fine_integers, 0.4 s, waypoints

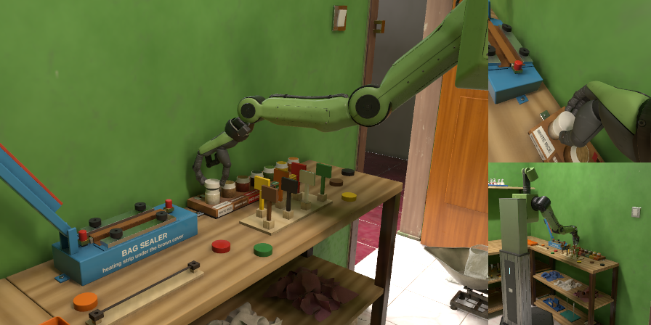R 689 -67 887, 0 0 -100, 98 20 0, 36, tips 15 21 124, 23 72 125, 6 71 125, -10 43 56. Base. Camera 75 961 1320, 43 -85 -30, -89 -46 1
68924,-6712,88702,19819,24342,35,3616,1487,2061,12399,2341,7210,12509,582,7144,12524,-984,4307,5588,0,0,0

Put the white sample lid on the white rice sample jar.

69013,-6799,87340,19882,24274,81,2263,1485,2155,12401,2348,7214,12517,594,7148,12526,-981,4219,5583,1,0,-1
